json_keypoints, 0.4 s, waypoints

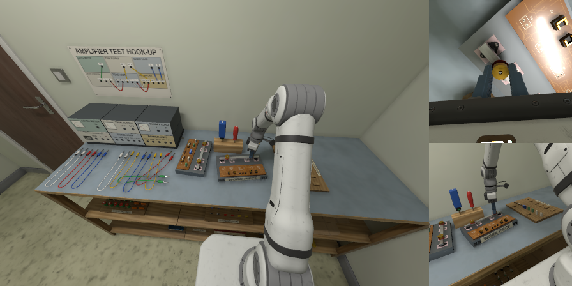R 607 -19 73, 0 0 -100, -91 41 0, 24. Base. Camera 6 157 717, 73 6 -68, 9 -100 0
{"arm": {"points": [607.3, -18.9, 193.3, 627.7, -28.3, 73.3, 587.3, -10.0, 73.2]}, "base": [0.0, 0.0, 0.000]}

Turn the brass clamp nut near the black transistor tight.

{"arm": {"points": [607.7, -18.9, 193.7, 636.2, -27.9, 73.8, 579.4, -10.5, 73.7]}}
